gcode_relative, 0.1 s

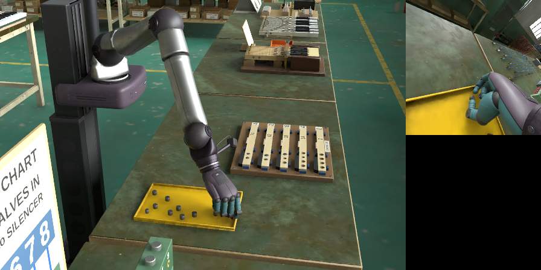R 544 -461 827, 0 0 -100, 73 -69 0, 7, tips 17 31 107, 18 63 108, 7 43 74, -10 41 66, -21 39 60. Base. Camera 697 -1621 1621, -17 89 -42, 98 18 0

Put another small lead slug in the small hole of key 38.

G91 G1 X0.0 Y0.0 Z0.0 A0.0 B0.0 C0.0 S3.3
M100 (index) 0.2 -1.3 0.0
